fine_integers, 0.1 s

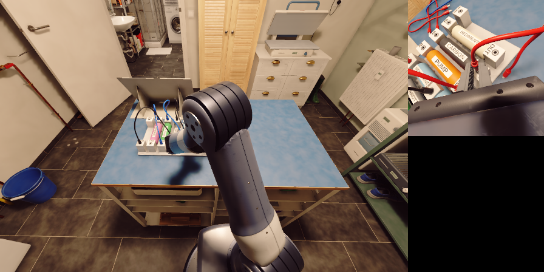R 527 164 106, 62 -46 -63, -59 -80 0, 12. Base. Camera 20 156 692, 68 1 -74, 2 -100 0
52673,16437,10604,24859,-8173,11817,1231,0,0,0

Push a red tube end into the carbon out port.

52633,16490,10291,24835,-8121,11763,0,-2,17,1
